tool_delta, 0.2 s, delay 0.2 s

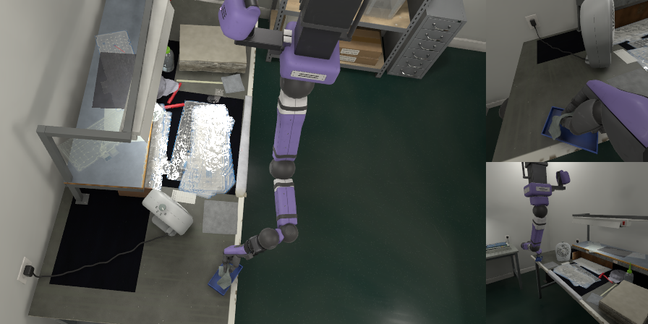R 153 1692 384, -19 71 -67, -79 30 54, 0, tips 10 43 123, 17 53 120, 6 35 73, -8 29 64, -17 31 56. Camera 1783, 11 88 45, 99 -13 0

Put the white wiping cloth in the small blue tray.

R496496502501503512500t505515495i501491497m500499499r499500498l501500501
